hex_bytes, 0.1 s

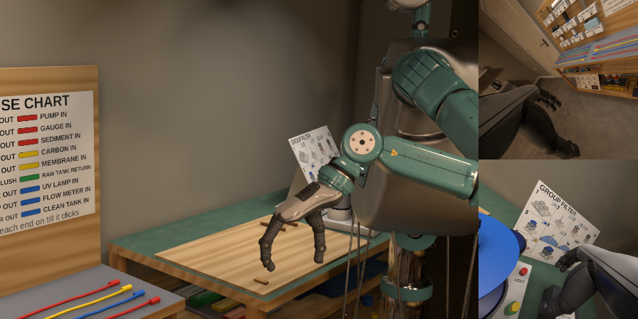R 522 460 2185, -1 100 1, -57 -2 82, 70, tips 15 4 124, 24 89 126, 7 89 126. L 106 381 996, 0 100 0, 94 0 34, 77, tips 15 -1 124, 24 -93 126, 7 -93 126. Base. Camera 658, 1 21 98, 100 -3 0

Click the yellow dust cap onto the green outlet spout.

7F88237EB800800800441800800800800800800800800800800800800800800800332800800800800800800800800800800800800
